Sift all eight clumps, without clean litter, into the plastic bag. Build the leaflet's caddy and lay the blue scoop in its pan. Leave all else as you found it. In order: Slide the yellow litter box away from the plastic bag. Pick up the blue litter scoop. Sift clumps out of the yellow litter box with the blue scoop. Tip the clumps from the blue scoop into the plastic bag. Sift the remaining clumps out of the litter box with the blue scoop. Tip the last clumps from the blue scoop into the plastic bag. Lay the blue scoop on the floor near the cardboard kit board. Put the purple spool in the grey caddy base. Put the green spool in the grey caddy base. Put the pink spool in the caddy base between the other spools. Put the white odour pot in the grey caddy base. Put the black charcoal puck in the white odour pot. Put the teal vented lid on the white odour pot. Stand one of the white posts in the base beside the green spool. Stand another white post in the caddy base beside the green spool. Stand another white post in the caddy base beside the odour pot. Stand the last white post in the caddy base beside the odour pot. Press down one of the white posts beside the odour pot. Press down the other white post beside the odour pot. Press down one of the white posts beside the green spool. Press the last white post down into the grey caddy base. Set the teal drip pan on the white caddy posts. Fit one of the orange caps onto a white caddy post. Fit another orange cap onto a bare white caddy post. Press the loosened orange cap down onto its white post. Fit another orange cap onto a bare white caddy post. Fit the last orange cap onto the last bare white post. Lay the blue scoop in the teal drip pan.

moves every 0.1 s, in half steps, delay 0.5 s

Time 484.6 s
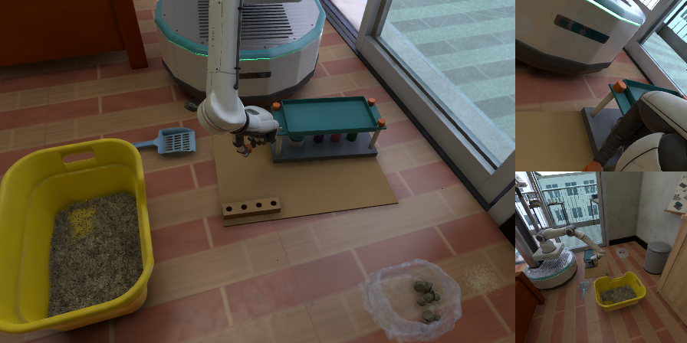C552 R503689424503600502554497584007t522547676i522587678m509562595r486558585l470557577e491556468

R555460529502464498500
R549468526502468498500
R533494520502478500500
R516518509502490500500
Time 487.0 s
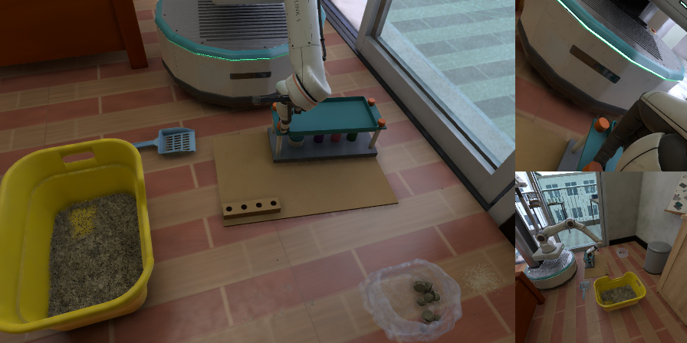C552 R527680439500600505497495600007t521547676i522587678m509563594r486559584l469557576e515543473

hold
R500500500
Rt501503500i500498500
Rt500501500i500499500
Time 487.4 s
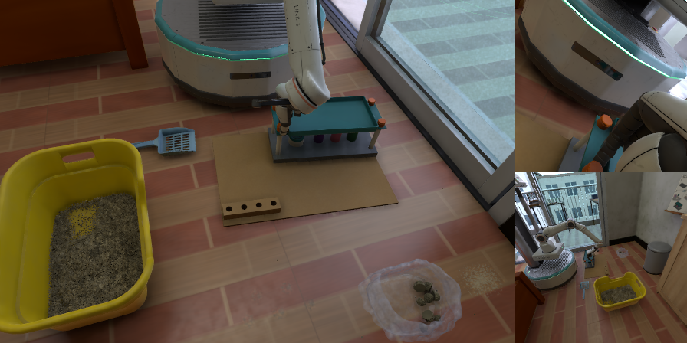C552 R527682439500600505497495600007t521547676i522587677m509563594r486559584l469557576e516545473

Rt500499500i500501500
Rt500498500
Rt500498500i500502500
Rt500498500i499503500
Ri499504500
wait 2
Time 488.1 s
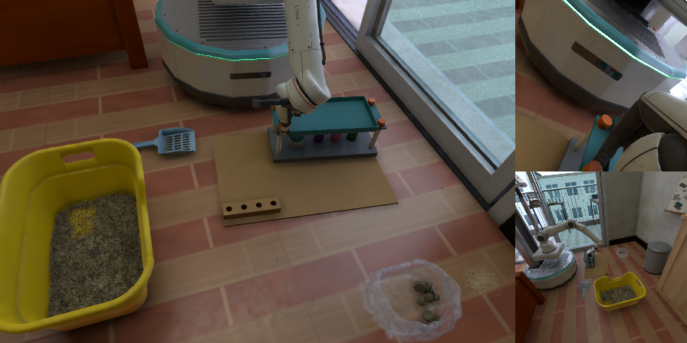C552 R527682439500600505497495600008t521546676i522587678m509563594r486559584l469557576e516545472

Ri500503501
hold
R500488500
R500478502
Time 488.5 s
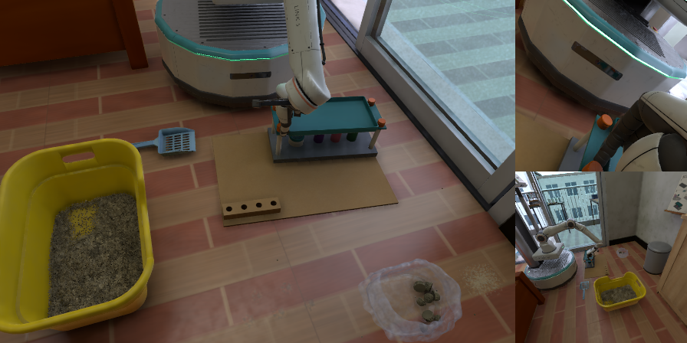C552 R527682439500600505497495600011t521544676i522588677m509563594r486559584l469557576e516546472

R500472500t500498500m500500503r500499503l500499502
R500476500m500501505r500501504l501499505
R500484500t500497501m499502505r500501505l501499506
Rm499500503r500501504l501499505
Rm499500503
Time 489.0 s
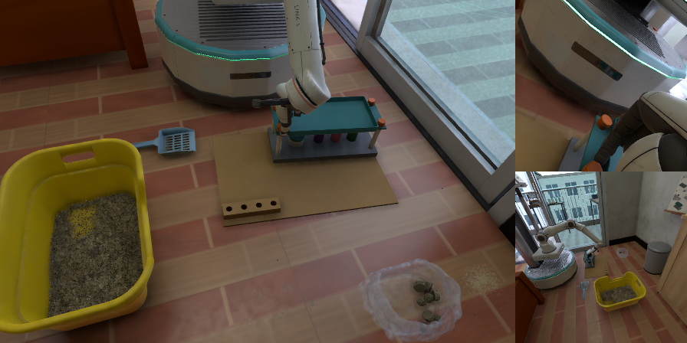C552 R527681439500600505497495600013t521544676i522592678m509563594r486559584l469557576e516544473

Rm500500503r500499502l500500502
Rt501504500i500497500m500499506r500497504l500500502
R496500502t501506500i500495500
Rt500506500i500495500
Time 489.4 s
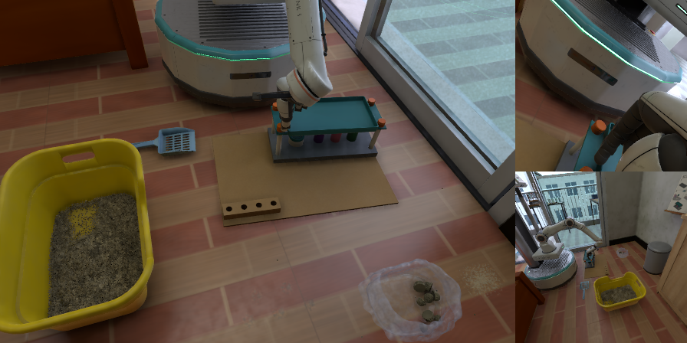C552 R527677439500600504497496600015t521542676i522593678m509564598r486560588l470556581e515541474

R496498502t500505500i500494500
Rt499505500i500494500
Rt500505500i500494500
Rt500505500i501494500
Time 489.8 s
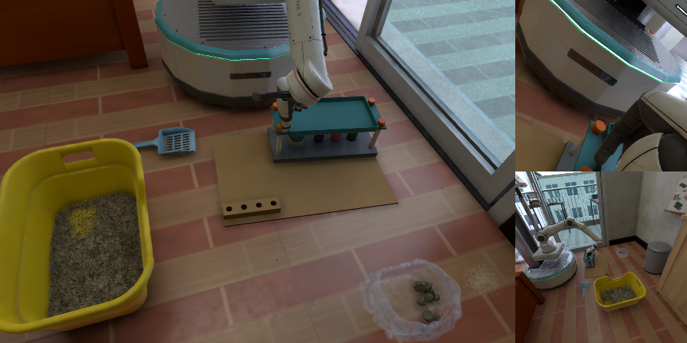C552 R527677439500600504497496600016t521541677i522592678m509563602r486558592l469556584e515541474

Rt500505500i501494500
R500500500t500505500i501494500
R500506502t500505500i501494500
R500514502t500505500i500495500
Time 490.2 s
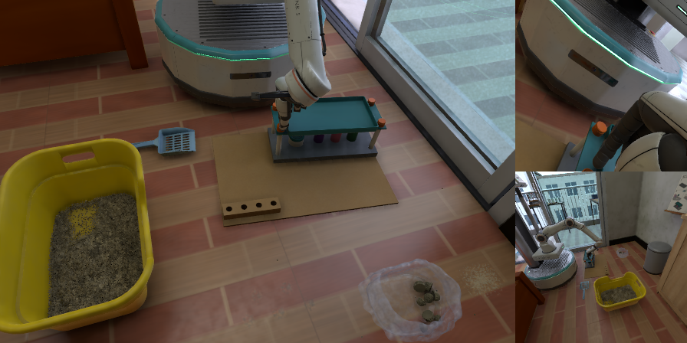C552 R527677439500600504497496600003t521549677i522584678m509562606r486557594l469556585e515541474

R500518504t501511496i502488496m500499498r500501499l501500499
R500522504t503525490i505474489m500499495r500500496l501500496
R500522506t505539482i508460480
Rt505541481i508460479m500500495r500500496l501501496
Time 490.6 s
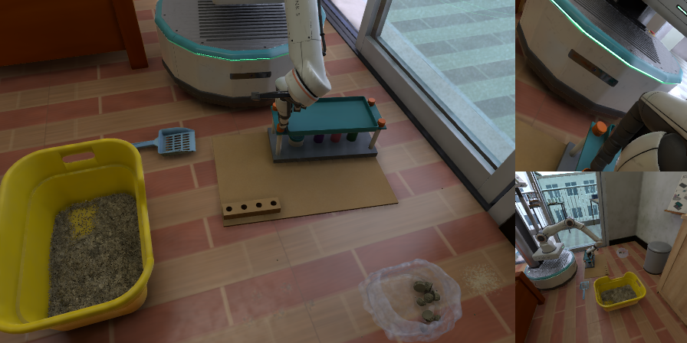C552 R527677439500600504497496600000t521554677i523578679m509562606r486557594l469556585e515541474

R498522508t506540482m500500495r500500496l501501496
Ri508460479r500500496
Rm500500496r500501496l500501497
Ri508460480m500500496r500500497l500500498
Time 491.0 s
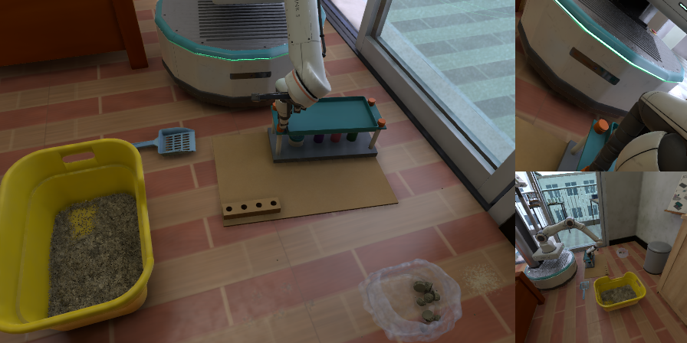C552 R527678438500600504497496600000t521558676i524572678m509561602r486557591l470556583e515542473

R500516506t504525489i505473487m501500500r499500500l501500500
R500512504t502498498i501499497m500500507r499501505l500499502
R500506504t501479501i498518499m500500509r500500506
R498502502t501476501i497523500m499501509r500499505l500499502
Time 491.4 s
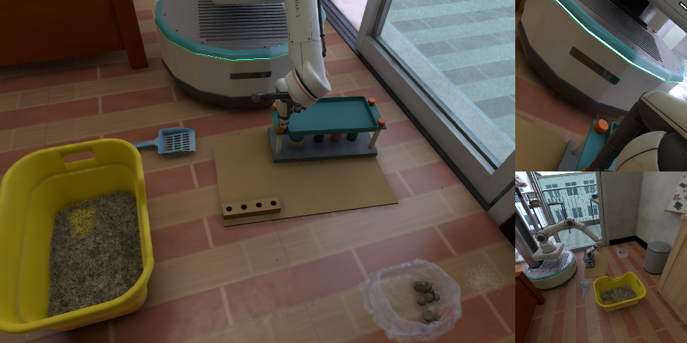C552 R527678439500600504497496600000t520559676i523574679m509562597r486557587l470557578e515542473

Rt501475502i497524500m500500503r500500503l500500502
Rt501481501i499509500m500500502r500500503l500500502
Rt501487501i499500500l500500502
R500496500t500501500i500497500r500500502l501500502
